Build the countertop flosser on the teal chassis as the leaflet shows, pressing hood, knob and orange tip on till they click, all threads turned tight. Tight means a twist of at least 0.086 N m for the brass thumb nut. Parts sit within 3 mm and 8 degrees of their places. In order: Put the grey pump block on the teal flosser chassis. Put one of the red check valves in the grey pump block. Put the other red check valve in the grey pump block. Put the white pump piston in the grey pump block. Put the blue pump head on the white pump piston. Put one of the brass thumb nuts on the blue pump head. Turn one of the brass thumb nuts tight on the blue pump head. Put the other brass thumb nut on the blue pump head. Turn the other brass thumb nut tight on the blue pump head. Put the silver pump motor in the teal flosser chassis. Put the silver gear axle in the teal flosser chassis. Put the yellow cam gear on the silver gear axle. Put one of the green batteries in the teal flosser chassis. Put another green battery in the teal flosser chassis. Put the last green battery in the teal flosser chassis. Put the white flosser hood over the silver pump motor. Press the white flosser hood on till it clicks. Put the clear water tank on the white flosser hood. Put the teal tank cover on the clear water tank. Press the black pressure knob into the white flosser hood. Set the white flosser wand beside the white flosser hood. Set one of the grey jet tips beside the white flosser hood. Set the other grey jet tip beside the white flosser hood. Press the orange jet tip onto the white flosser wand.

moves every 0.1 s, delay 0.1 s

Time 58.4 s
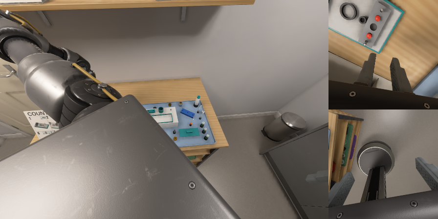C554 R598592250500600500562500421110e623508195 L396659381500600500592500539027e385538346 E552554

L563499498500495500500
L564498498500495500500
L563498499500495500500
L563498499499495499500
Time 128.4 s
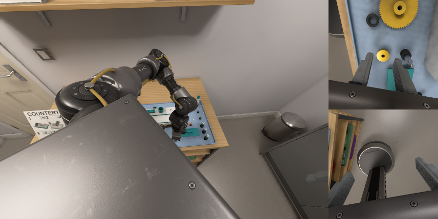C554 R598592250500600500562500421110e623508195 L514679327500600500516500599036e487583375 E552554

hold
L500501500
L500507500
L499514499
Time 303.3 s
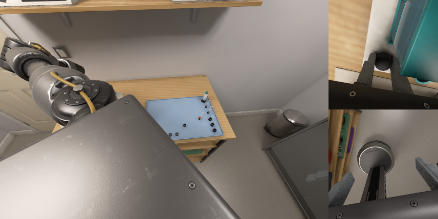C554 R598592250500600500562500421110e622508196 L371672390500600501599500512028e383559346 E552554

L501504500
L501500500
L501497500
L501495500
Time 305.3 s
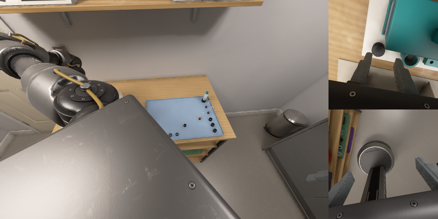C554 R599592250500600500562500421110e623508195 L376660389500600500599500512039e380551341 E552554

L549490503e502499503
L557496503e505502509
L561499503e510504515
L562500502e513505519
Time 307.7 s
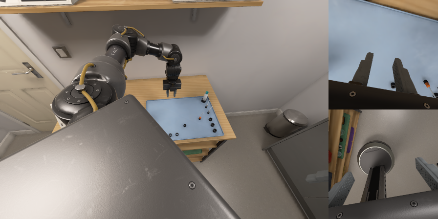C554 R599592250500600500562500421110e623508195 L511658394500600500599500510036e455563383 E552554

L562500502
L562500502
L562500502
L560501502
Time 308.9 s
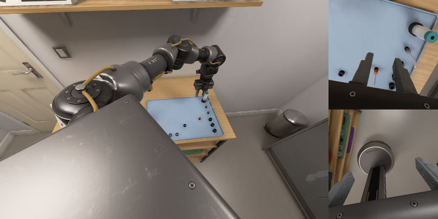C554 R599592250500600500562500421110e623508195 L559658395500600500599500510036e509567369 E552554

B501500500
B509500500
B523500499
L501501502 B538500497
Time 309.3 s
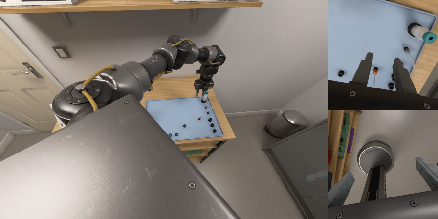C554 R599592250500600500562500421110e623508195 L559658396500600500599500510036e509567370 E552554

B546500496
B547500496
B538500497
B523500498
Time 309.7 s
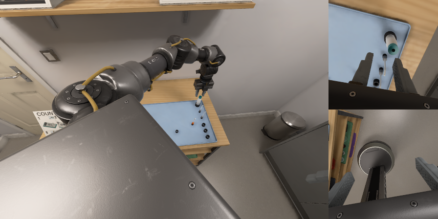C554 R598593249500600500562500421110e620508192 L558659395500600500599500510036e505567367 E552554

hold
hold
hold
hold
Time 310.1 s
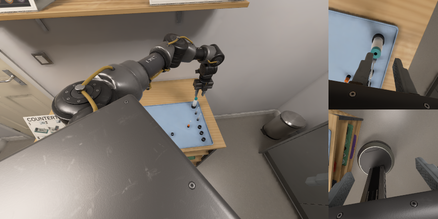C554 R595593247500600500562500421110e618508191 L555659393500600500599500510036e501566368 E551554

hold
hold
hold
hold
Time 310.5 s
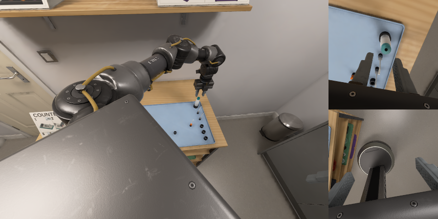C554 R599592250500600500562500421110e624508196 L559658396500600500599500510036e509567371 E552554

hold
hold
hold
L496507499500499500500
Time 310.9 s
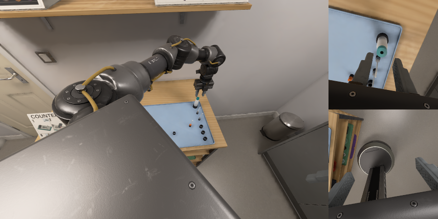C554 R599592250500600500562500421110e624508195 L559658395500600500599500510036e509567370 E552554

L497516501
R504502503 L497516502
L498506501500499500500
hold
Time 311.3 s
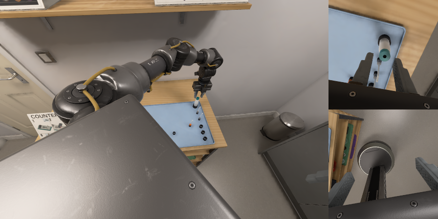C554 R598592250500600500562500421110e622508194 L557662395500600500599500511036e506569369 E552554

hold
hold
hold
hold
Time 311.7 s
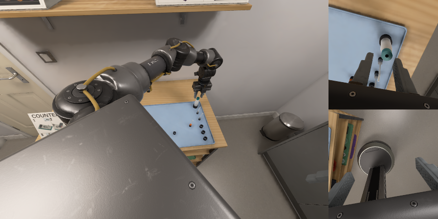C554 R599592250500600500562500421110e623508195 L557662395500600500599500512036e507570370 E552554

L502501502
hold
hold
L500500499
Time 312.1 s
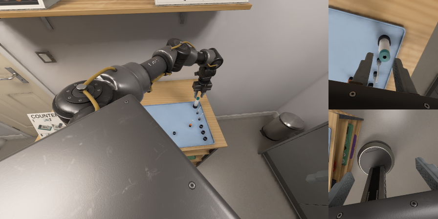C554 R599592250500600500562500421110e623508195 L557662395500600500599500512036e508570369 E552554

hold
hold
L500507502
L500514502500501500500
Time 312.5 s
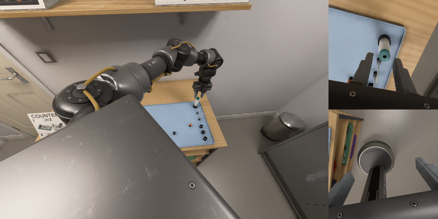C554 R599592250500600500562500421110e623508195 L557663395500600500599500512036e508570369 E552554

L500525501
L501532501
L501537500
L500535501
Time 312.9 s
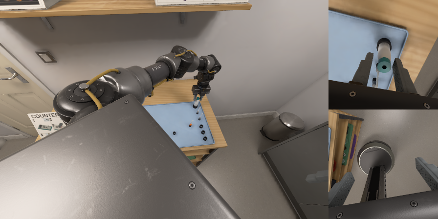C554 R599592250500600500562500421110e623508195 L558672396500600500599500511036e511575366 E552554

L500526500
L500517500
L500508500
hold
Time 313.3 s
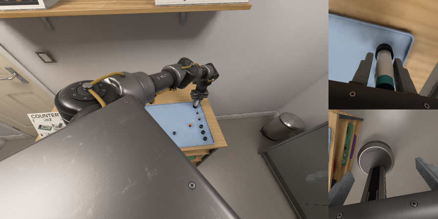C554 R599592250500600500562500421110e623508195 L557682396500600500599500511036e517584359 E552554

hold
L500500500500500500483
hold
hold
L499500500
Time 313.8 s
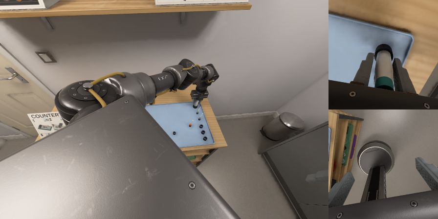C554 R599592250500600500562500421110e623508195 L558682396500600500599500511027e518585357 E552554

hold
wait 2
L500500500500500500490
hold
hold
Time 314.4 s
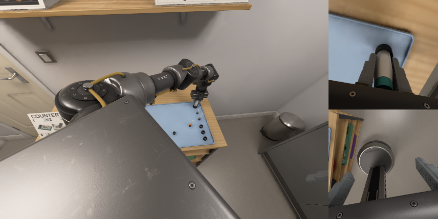C554 R599592250500600500562500421110e623508195 L558682396500600500599500511025e518585358 E552554

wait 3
L499500500
L498499499
hold
hold
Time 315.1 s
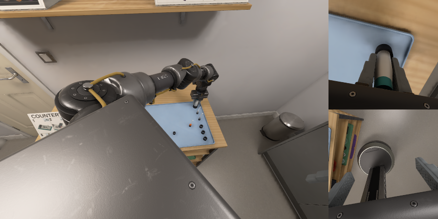C554 R599592250500600500562500421110e623508195 L557682396500600500599500511025e517585358 E552554

hold
hold
L498488499
L498475499
L497459500
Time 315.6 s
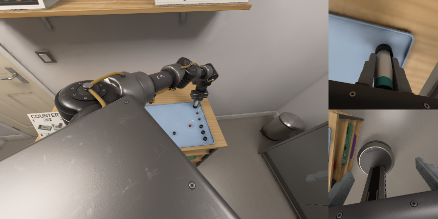C554 R599592250500600500562500421110e623508195 L557681396500600500599500511025e515584360 E552554

L495453499
L490453499
L484459499
L476468499e463472522
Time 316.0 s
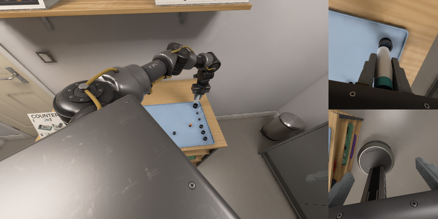C554 R599592250500600500562500421110e623508195 L556665396500600500599500511025e507572370 E552554

L468475499e461476522
L457484498e453482521
L450490498e445490518
L442496497e439495516
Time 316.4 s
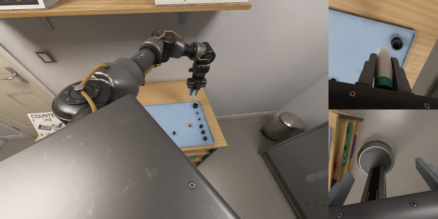C554 R599592250500600500562500421110e623508195 L544655396500600500599500511025e491563378 E552554

L438498497500499500500e437497513
L436500497e435496508
L436499497
L435500497
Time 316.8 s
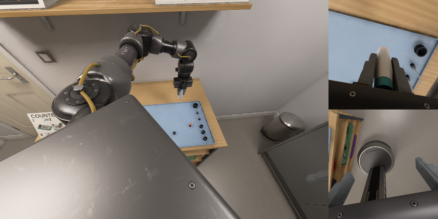C554 R599592250500600500562500421110e623508195 L522654394500600501599500512025e468561383 E552554

L435500497
L435499497
L435498496
L435498495
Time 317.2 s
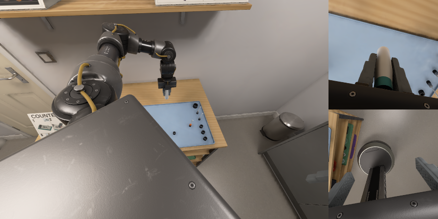C554 R599592250500600500562500421110e623508195 L498654394500600500599500512025e444560382 E552554

L435497495
L436496494
L436495494
L436495493
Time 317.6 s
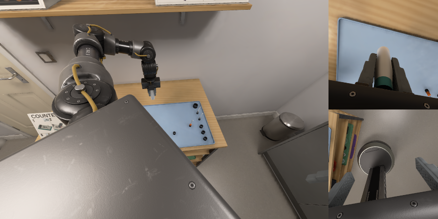C554 R599592250500600500562500421110e623508195 L474653392500600500599500512025e421559375 E552554

L437494493500499500500
L437493492
L436492491
L437491490e458494460
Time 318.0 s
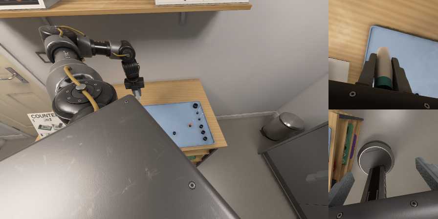C554 R599592250500600500562500421110e623508195 L449651389500600500599500512025e401556363 E552554

L438490489e461494458
L438489488e464492457
L437488488
L437488488
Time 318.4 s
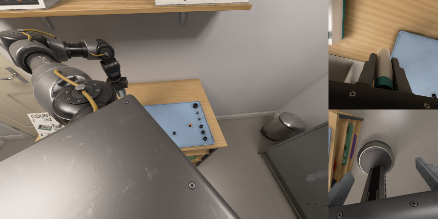C554 R599592250500600500562500421110e623508195 L426647386500600500599500513025e385553347 E552554

L439487487e478483462
L439487487e483477466
L439486487e486478468
L438487487500499501500e488483470
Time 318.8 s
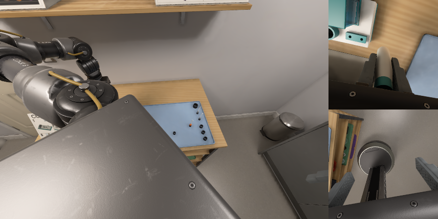C554 R599592250500600500562500421110e623508195 L402642381500600500599500513025e376547333 E552554

L439488487
L442492488
L448496489
L465503492
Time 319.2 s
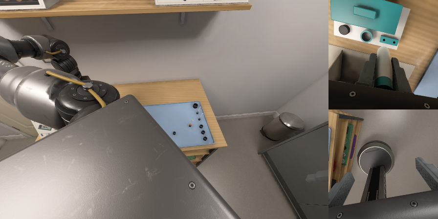C554 R599592250500600500562500421110e623508195 L379638376500600500599500513025e372541322 E552554

L481508496
L494507499
hold
L500500500
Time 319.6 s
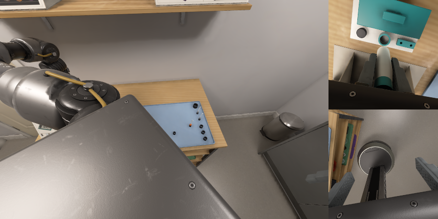C554 R599592250500600500562500421110e623508195 L369640374500600500599500513025e371541320 E552554

hold
hold
L501508502
L501518505
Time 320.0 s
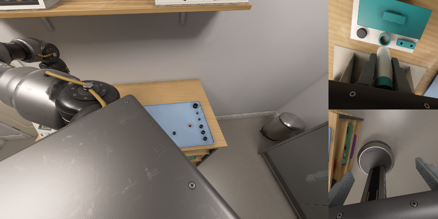C554 R599592250500600500562500421110e623508195 L369640374500600500599500513025e371541320 E552554

L501531505e501522510
L500536503
L500532501
L500521500
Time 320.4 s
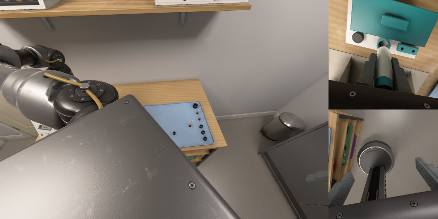C554 R599592250500600500562500421110e623508195 L369650375500600500599500513025e372548323 E552554

L500510499
hold
hold
hold
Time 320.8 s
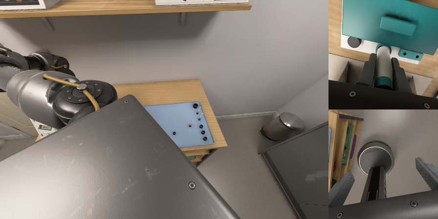C554 R599592250500600500562500421110e623509195 L369656376500600500599500513025e372551325 E552554

hold
L500503500
L500506500
L501509500
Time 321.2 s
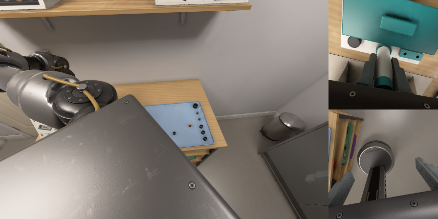C554 R599592250500600500562500421110e623509195 L369657376500600500599500513025e372551325 E552554

L500508500
hold
L500502500
hold
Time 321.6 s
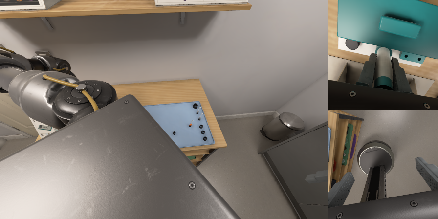C554 R599592250500600500562500421110e623509195 L369659376500600500599500513025e372553326 E552554

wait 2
L500506500
L500511500
L500514500
L500511500
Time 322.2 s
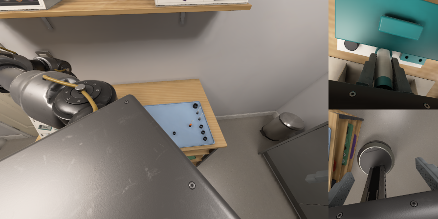C554 R599592250500600500562500421110e623509195 L369661376500600500599500513025e373554327 E552554

hold
hold
hold
L500501500
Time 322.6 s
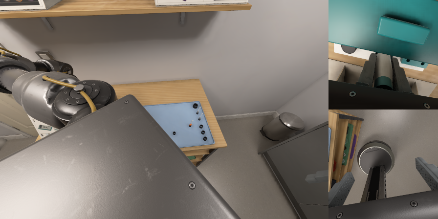C554 R599592250500600500562500421110e623509195 L369664376499600500599501513025e373555328 E552554

hold
L500501500500500499512
hold
L500501500500500500500
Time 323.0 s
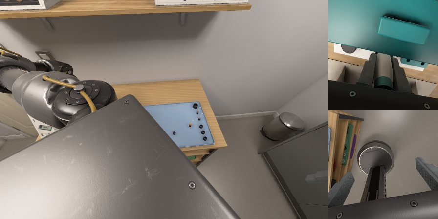C554 R599592250500600500562500421110e623509195 L369664376500600500599500513026e373555328 E552554

hold
L500494500
L501484500
L500469499e496482490
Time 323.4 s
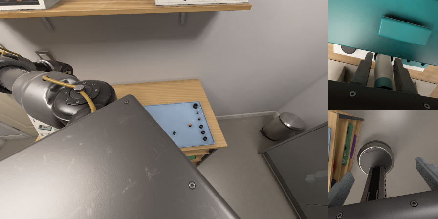C554 R599592250500600500562500421110e623508195 L369664376500600500599500513037e373555327 E552554

L500453499e496475487
L500446499e497470487
L502447500e499471490
L510460500499500499481e500478493
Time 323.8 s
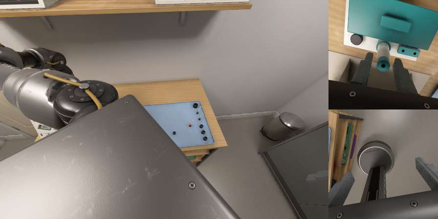C554 R599592250500600500562500421110e623508195 L369648376500600500599500513037e372546323 E552554

L522476501e500489496
L537494502
L549507502500500500500
L557515502
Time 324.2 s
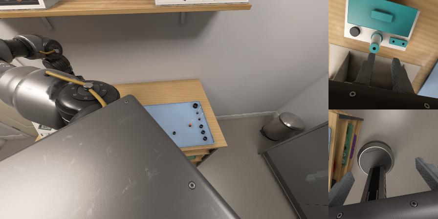C554 R599592250500600500562500421110e623508195 L376638376500600500599500514023e372541322 E552554

L560518502
L560518502e509516525
L559518501500501500500e512515529
L560517501e515516532
